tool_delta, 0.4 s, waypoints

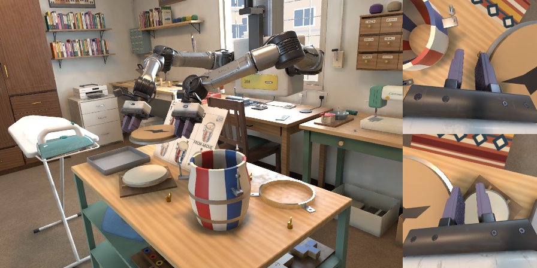R -285 282 1070, -31 76 -57, -88 0 48, 21. L -82 282 961, -29 77 -56, -88 1 47, 21. Base. Camera 536, -2 29 96, 100 7 0

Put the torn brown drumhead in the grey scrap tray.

R501497499501500500501 L501503499499500500501 B498483476
